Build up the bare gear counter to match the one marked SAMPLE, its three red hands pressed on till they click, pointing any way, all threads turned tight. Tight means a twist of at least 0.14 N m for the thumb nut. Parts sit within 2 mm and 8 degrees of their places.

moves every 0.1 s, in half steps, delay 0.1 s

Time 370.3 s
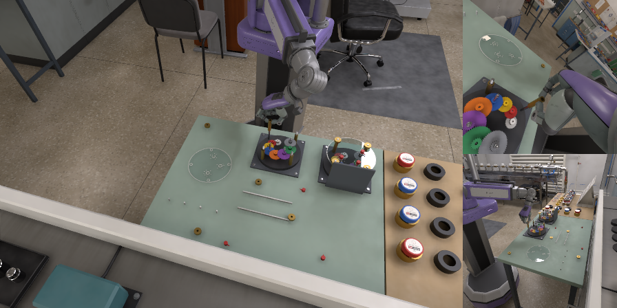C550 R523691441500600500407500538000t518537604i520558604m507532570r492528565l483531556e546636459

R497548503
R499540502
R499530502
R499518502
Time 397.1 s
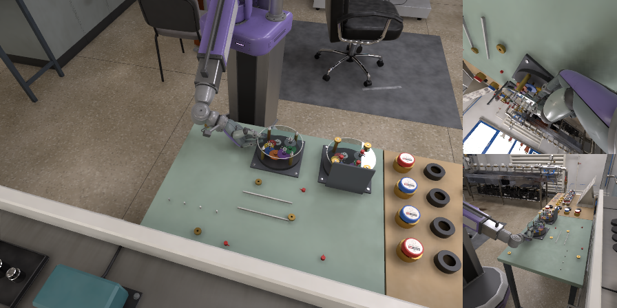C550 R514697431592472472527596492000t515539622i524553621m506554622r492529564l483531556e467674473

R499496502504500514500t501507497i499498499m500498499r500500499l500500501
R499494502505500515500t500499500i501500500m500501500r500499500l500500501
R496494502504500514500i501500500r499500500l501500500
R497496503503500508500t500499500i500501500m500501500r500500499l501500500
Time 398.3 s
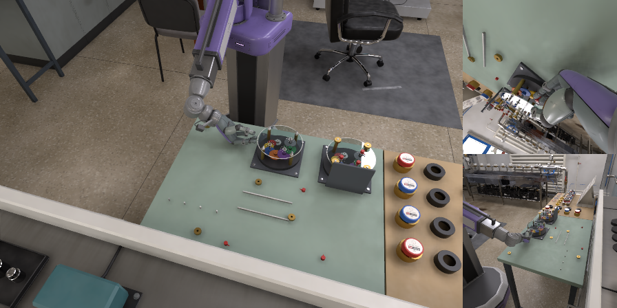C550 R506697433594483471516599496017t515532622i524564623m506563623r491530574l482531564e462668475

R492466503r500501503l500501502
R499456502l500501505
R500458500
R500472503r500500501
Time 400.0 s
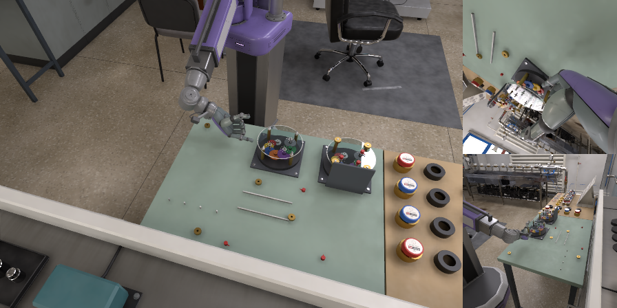C550 R504688434594483472516599496065t515491622i516603619m506537591r491532579l482532570e460661476

R499482502t500507500i499494502
R497478500497500500500t500510500i499491503
R495486496495502503500t500511500i500490503
R487494478479504511500t500511500i500489502
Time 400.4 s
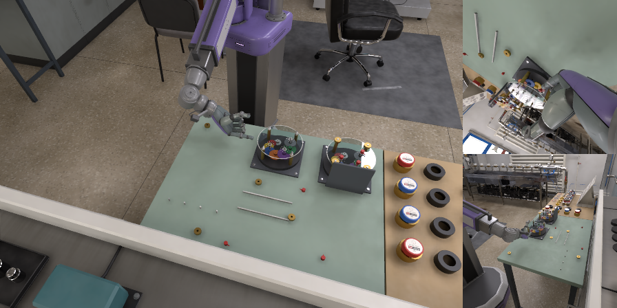C550 R504686434594483472516599495055t515497622i515598620m506536587r491532579l482532570e460659476

R474496453459506525500t500511500i500489502
R460494430443508541500t500510500i500489501
R452492412436510555500t500507500i500491501
R448490404436510567500t500506500i500491500
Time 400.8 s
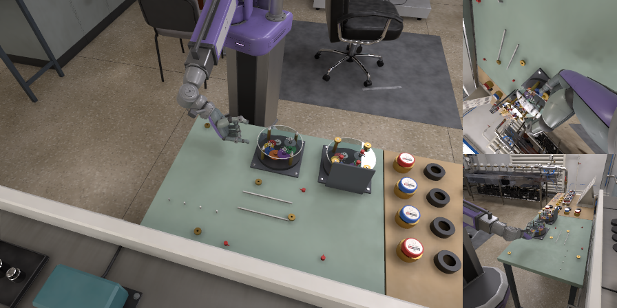C550 R500685425596492472500596471036t515510622i515584623m506536587r491532579l482532570e460656474

R448490401440508575500t500505500i500490500
R447488403451504580500t500505500
R448488401463502585500t500506500
R450486400474500587500t500507500
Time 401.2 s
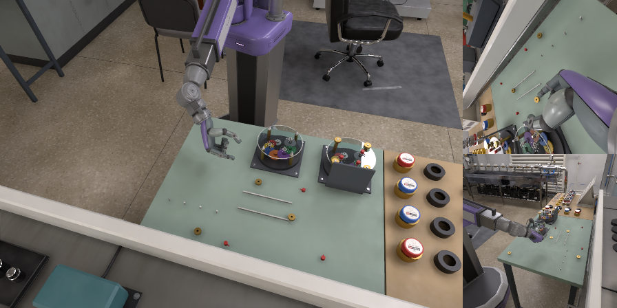C550 R490685406591525466458567438023t515517622i515573623m506536587r491532579l482532570e462651466

R454486401483498586500t501505498i501489498m500499499r500499498l500500499
R454488398494496585500t500499500i499500500m499500500r500500499l500500501
R455488397504494583500t499500500m500500501
R456490395515490580500t500505499i499500500m500500501l500500501
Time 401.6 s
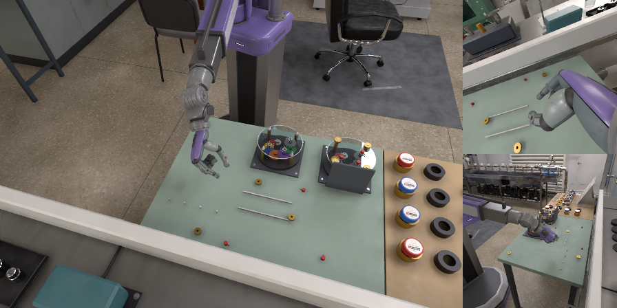C550 R479685385564567463433525430013t516523621i516566622m506536586r492531578l482532570e468643450

R455492394523488576500t501519496i502484497m500499496r500499496l501500497
R455492394532486570500t500501500i500501500m500500499r500500499l500500501
R457496398537486561500m500500501
R463512415534488549500r500500502l500500502
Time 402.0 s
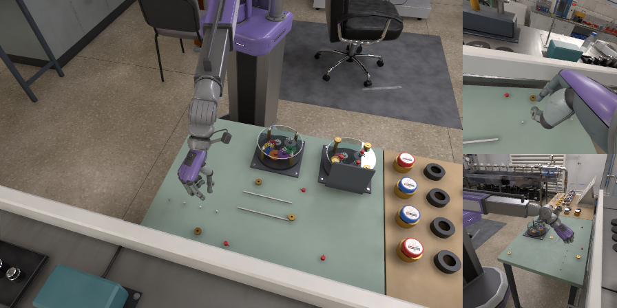C550 R469685365525595479433501425000t516533620i516560622m506536584r492531576l482532568e475636424

R473538439526490534500
R484564467517494520500
R493586486
R498580499
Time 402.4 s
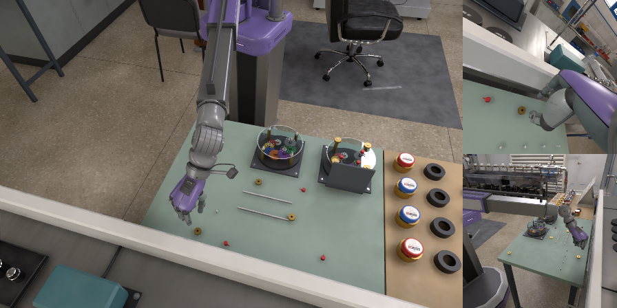C550 R463692352501600499439500421014t515524622i515570623m506536587r492531579l482532570e478639402

R499558504
R499530504
hold
hold
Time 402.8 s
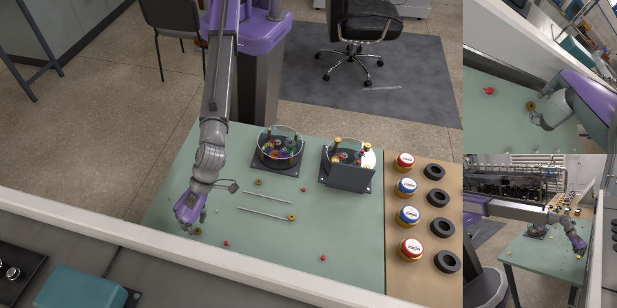C550 R462705352500600500439500421014t515524622i515570623m506536587r492531579l482532570e478651401

hold
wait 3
R499494504
hold
hold
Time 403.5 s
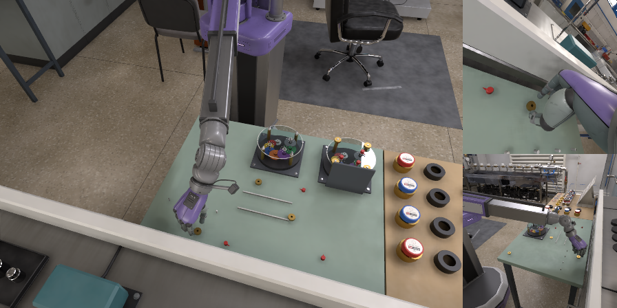C550 R462705352500600500439500421014t515524622i515570623m506536587r492531579l482532570e478651401

R499498502
hold
R499500502
R500506503
R502514501
R502518501
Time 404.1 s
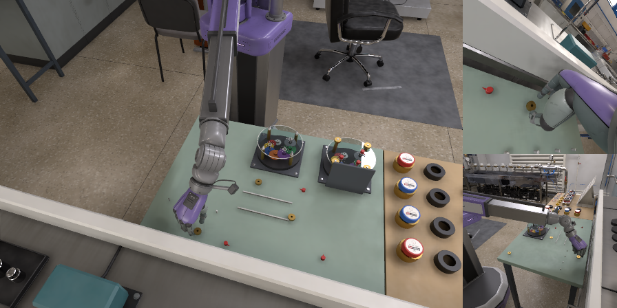C550 R462706352500600500439500421014t515524622i515570623m506536587r492531579l482532570e478651401

R500518503
R499516504
R499510502
R499504502
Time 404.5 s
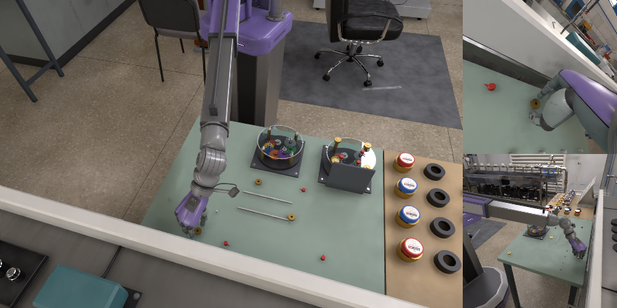C550 R462710352500600500439500421014t515524622i515570623m506536587r492531579l482532570e478655401

hold
hold
hold
Rt500504500i500497500
Rt500505500i500495500
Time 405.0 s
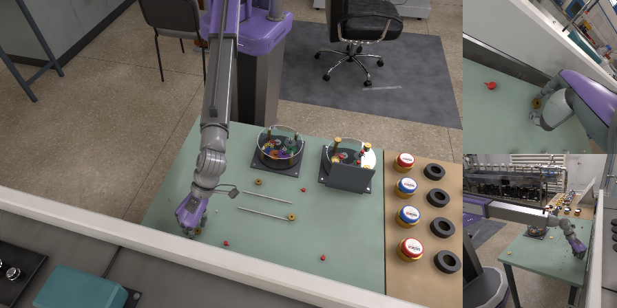C550 R462711352500600500439500421014t515524622i515570623m506536587r492531579l482532570e478656401

hold
Rt500504500i501495499
Rt500504500i501495499
Ri500497499
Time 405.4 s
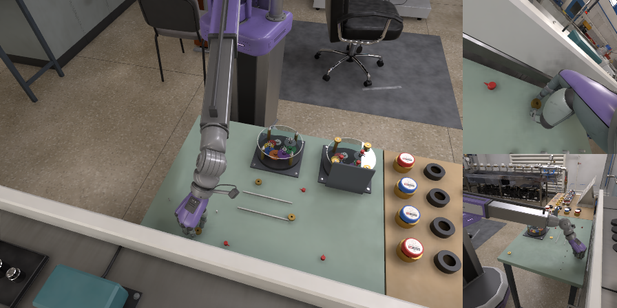C550 R462711352500600500439500421006t515529622i515564622m506536587r492531579l482532570e478656401

Rt501502499i500502500m500500499r500500499
Rt501505498i500498500m500499497r500499496l501500498
R500496503m500498496l502499496
R500494503t500503499m500498496r500499496
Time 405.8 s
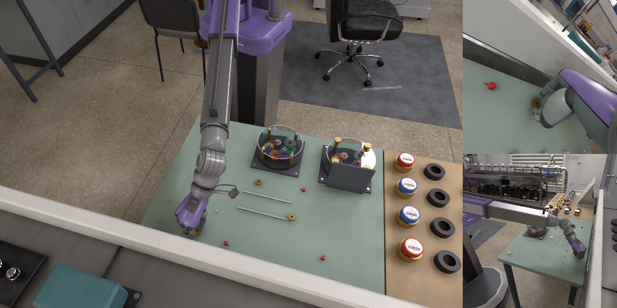C550 R462711352500600500439500421004t515531621i515565623m506535585r492531577l482532569e478656401

R500492503t500503499i501494499m500498496r500499496l501499496
R499490502t500504500m500498496r500499496
R499482502t500505499i501494499m500499496r500499496l501500497
R499470502m500499497r500499496l501500498
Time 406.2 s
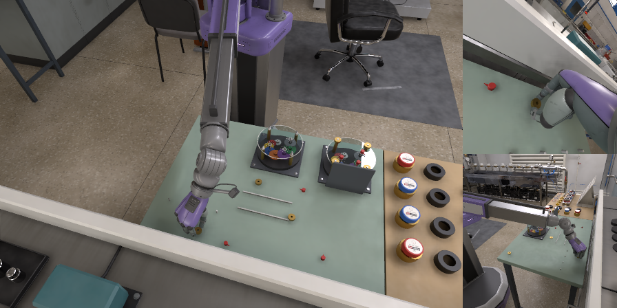C550 R462710352500600500439500421003t515530622i516564622m506533581r492530573l483530564e478655401

R503446505i500496499m500500497l501500498
R509416514500502500500m500500497r500500497
R529394531500506500500
R555386556501514498500
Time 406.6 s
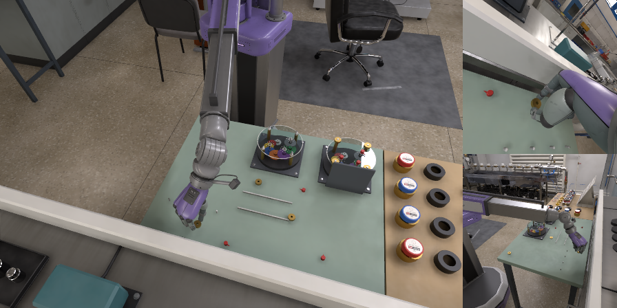C550 R464697353500600500438500421002t515531622i515564622m506533577r492529570l483530562e479646402

R579400580501520498500
R595428594500522500500i501495499m500500499r499500498
R603460601500524500500
R606482604502524501500
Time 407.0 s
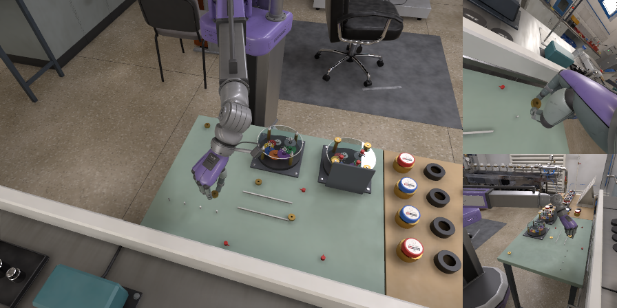C550 R479680368500600499429500430002t515531622i516564622m506533576r492529569l483530561e493630414

R605494605503524500500
R603500604503526500500
R603500604501526498500
R604500602501526498500
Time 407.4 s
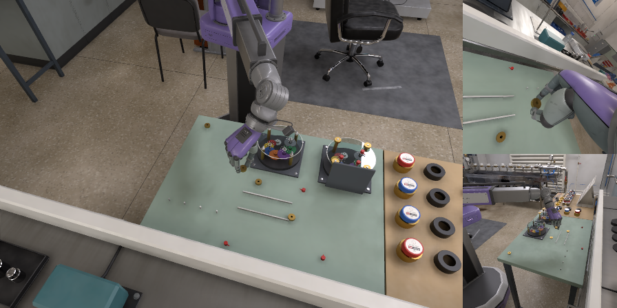C550 R500679389500600499418500443002t515531622i516564622m506533576r492529569l483530561e513628431

R606498604503524500500
R606498604503524500500
R605498605503526500500
R603500604501526498500
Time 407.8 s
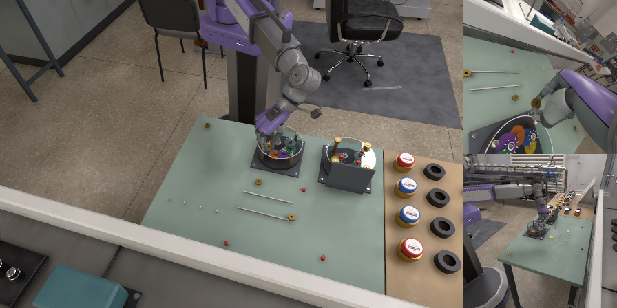C550 R521679409500600499409500458002t515531622i516564622m506533576r492529569l483530561e533628446

R601508600501524498500
R598520597503524500500
R580530578503520500500
R556536554503514500500
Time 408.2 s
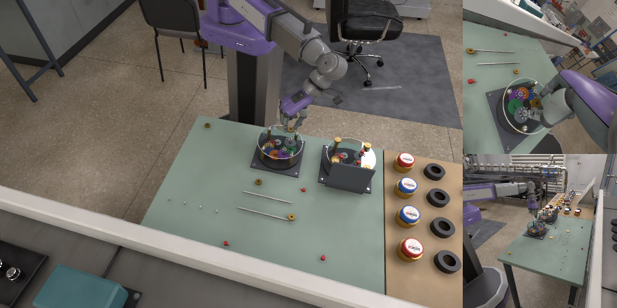C550 R541682428500600499404499474002t515531622i516564622m506533576r492529569l483530561e552630460

R529528531
R512514513
hold
hold
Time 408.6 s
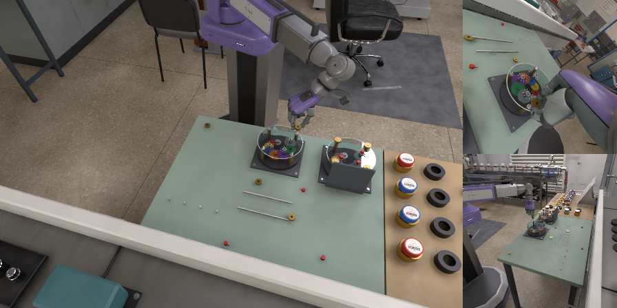C550 R546686434500600500402500478002t515531622i516564622m506533576r492529569l483530561e559634465

hold
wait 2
R497500500
R497502500
hold
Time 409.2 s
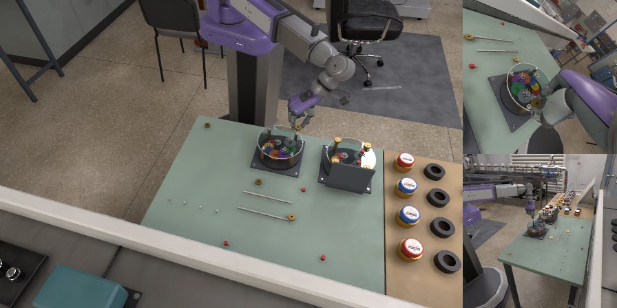C550 R546686434500600500403500478002t515531622i516564622m506533576r492529569l483530561e559634465

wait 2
R499500502
R499504502
R497508500
R497510500
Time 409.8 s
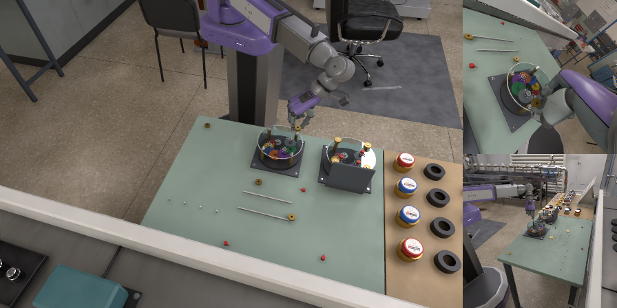C550 R546687434500600500403500478002t515531622i516564622m506533576r492529569l483530561e559635465

R497510500
R499510502
R499510502
R499510502t502505499l501501500
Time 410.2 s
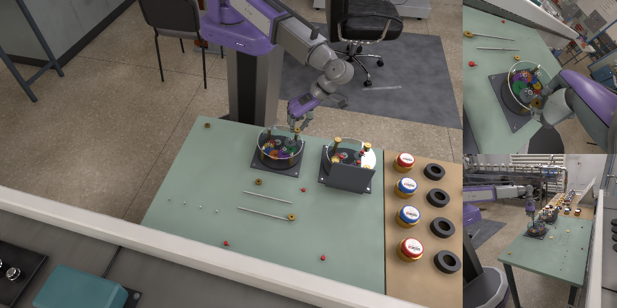C550 R546690433500600500403500478002t515531622i516564622m506533576r492529569l483530561e559637464

R499506502
R499502502
hold
hold
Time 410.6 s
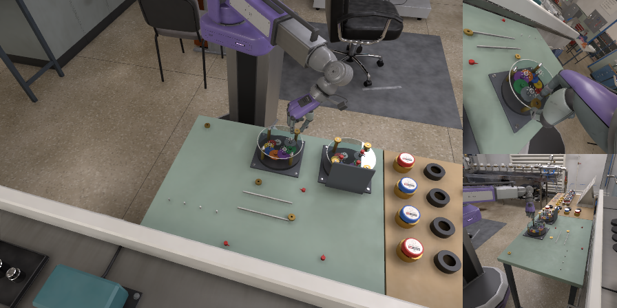C550 R546691434500600500403500478003t516531622i516564622m506533576r492529569l483531561e559638465

Rt501504499i500497500r500500499
R504498501t500501500i500499500l500500501
R507498501t500499500i500501500r499500500l500499500
R510498504r499500500l501500500
R510498506t500498500i500499500r500500499l501500500
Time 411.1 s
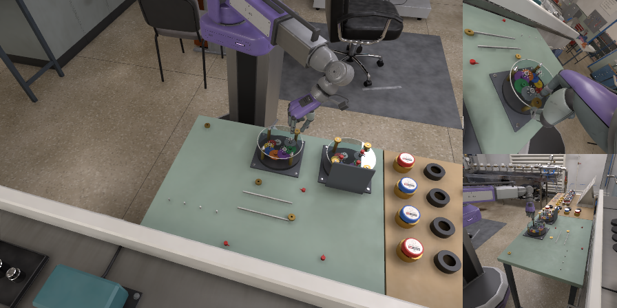C550 R547691434500600500402500478004t516531622i515567623m506533576r491529569l482530561e559638464

R511498509t500498500i500499499r501500500
R508498512t500497500i501498499
R508498515i501496499
R508500515
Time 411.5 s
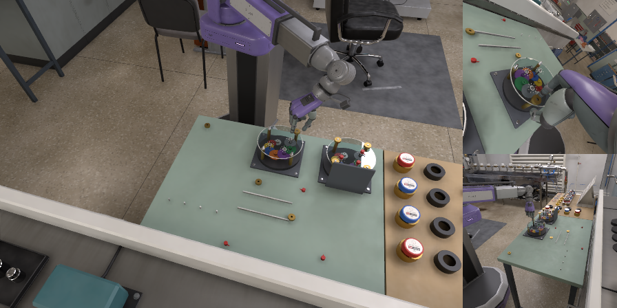C550 R548691435500600500402500478009t515528622i515572623m506533576r492529569l483531560e561638465

R509500514i501492498
R511498512i501490498
R512498508i501489498
R514498505i501488498
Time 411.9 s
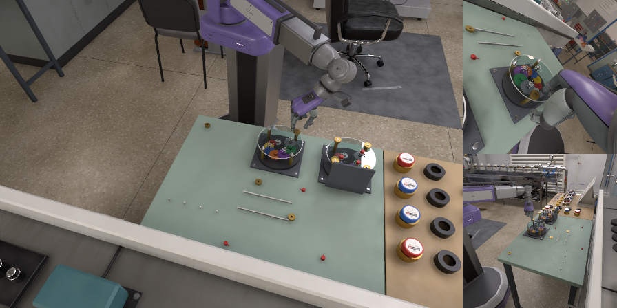C550 R550691437500600500402500478011t515527622i515574622m506533576r492529569l483531561e562638468

R514498502i502487498
R515498498i502487498
R512500495i502490499
R512500492
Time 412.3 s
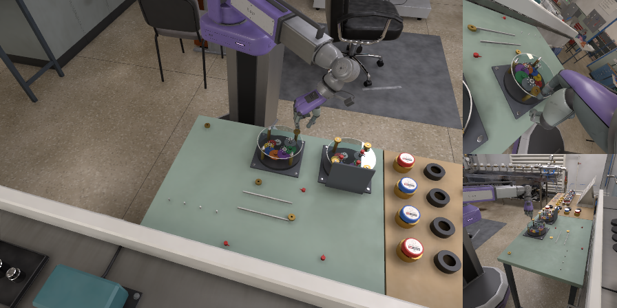C550 R552691438500600500402500478007t515527622i515566621m507533575r492529569l483531561e564638468

R509500489i501496500
R505498491t500497500i499507502m500501504r499500503l500501505
R504498490i499510502m500502507r499501506l500501506
R501498490i499509501m500502507r499502506l500500504
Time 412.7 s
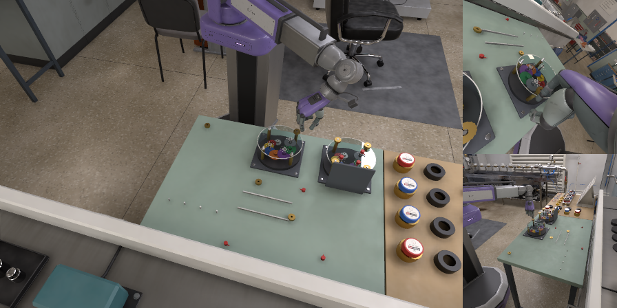C550 R554691436500600500402500478007t515526622i516563622m507533577r492529571l483531563e566638466

R499498489i499506500m500502507r500501503l500500502
R495498488i499507501m500501503r500501502l500501502
R492498488m500501503l500501502
R489498491i499509501l500501504
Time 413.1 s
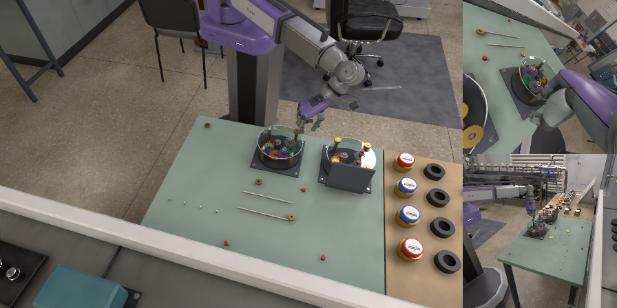C550 R555691433500600500403500478011t515524622i516565622m507535585r491531576l483532566e566638464

R487498491i499510501l500500502
R484498494i498512500l500500502
R481498497i498513501
R480498501i498514500
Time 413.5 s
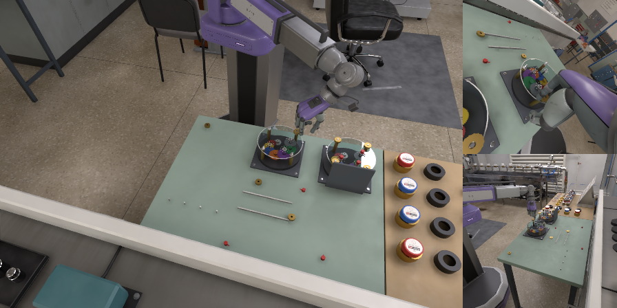C550 R553691431500600500403500477011t515524622i516565623m507536586r491531577l482532569e565638462

R482498505i497514500
R481498510i497516500
R484500512500502500500i496513499
R489500512i498503499
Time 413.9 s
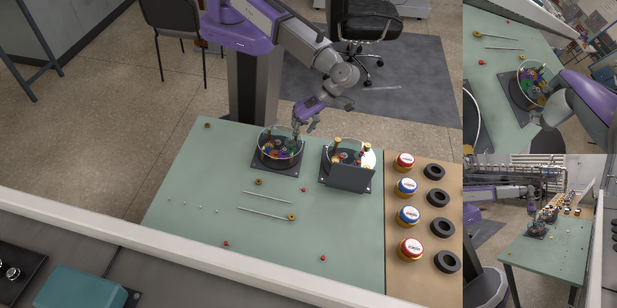C550 R550691432500600500403500478018t515524622i514579623m507536586r491531577l482532569e563638462

R494500510i501494500l500501501
R495498512i502491500r500500501l500501502
R497498513
R498498514i501494500
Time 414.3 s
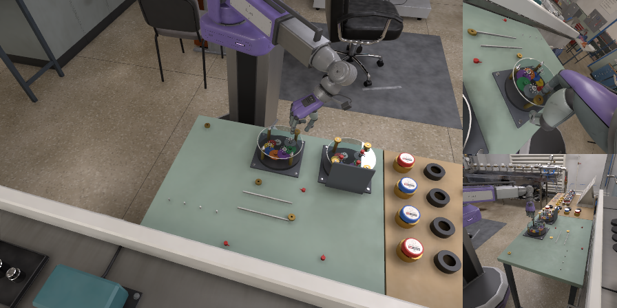C550 R549691434500600500402500478017t515524622i515576623m507536586r491531578l482532570e561638464

R501498514i500494500r500500499
R504498514i500493500r500500499
R506500511i500493499
R508500509i501492499
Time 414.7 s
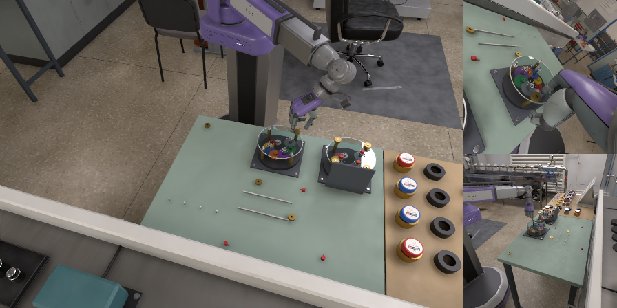C550 R549691436500600500402500478016t515524622i515575623m507536586r491532578l482532570e561638467

R510498506i501491499
R513498506i501491499
R513498503i502490499
R514498499i502489499
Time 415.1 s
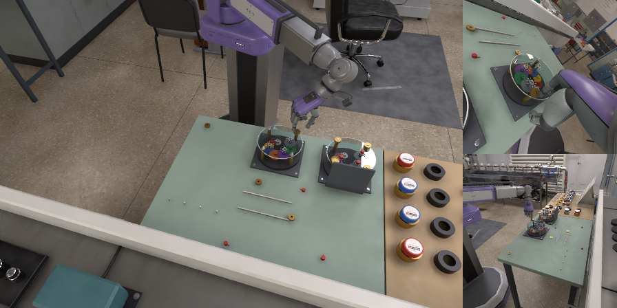C550 R551691438500600500402500478016t515524622i514574623m507536586r491532579l482532570e563638468

R514498493
R512500489
R508500488i501497500
R505498488i501500500
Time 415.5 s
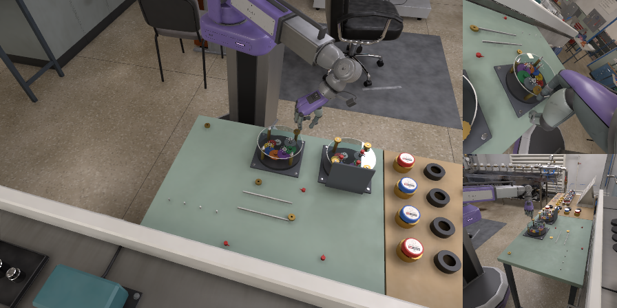C550 R554691437500600500402500479011t515524622i516564622m507536586r491532579l482532570e565638467

R502498489i500504501m500500501
R502498489i499506501
R499498489i499507501
R495498488i499508500
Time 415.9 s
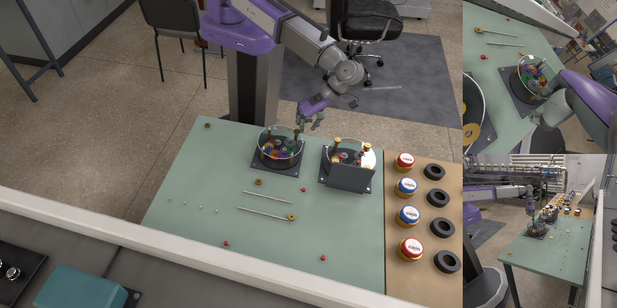C550 R555691435500600500402500478012t515524622i516566623m507536587r491532579l482532570e566638465

R492498488i499508500
R489498488i499510500
R487500491i499511501
R484498494i499513501
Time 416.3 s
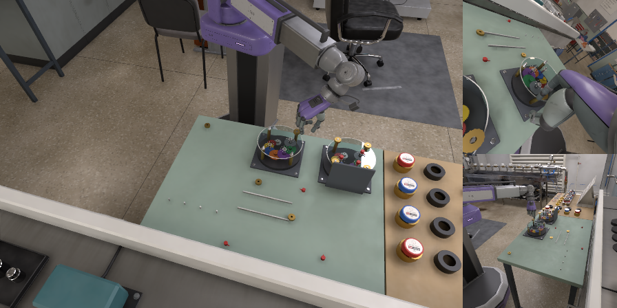C550 R554691432500600500402500478011t515524622i516564622m507536587r491532579l482532570e566638463

R483498498i498514501
R482500500i498515501
R480500504i497516501
R481500510i497517501
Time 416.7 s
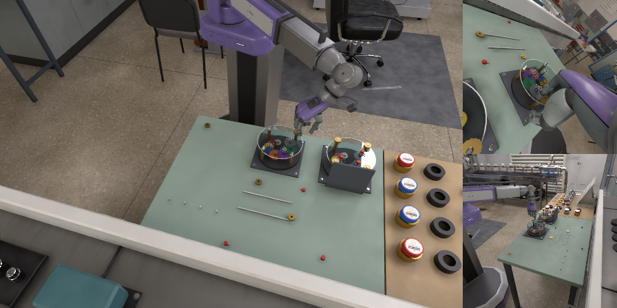C550 R552691431500600500403500478013t515524622i517568622m507536587r491532579l482532570e564638462

R484498512i497511500
R491498511i499499500
R492498509i501492500
R494500510i501490500
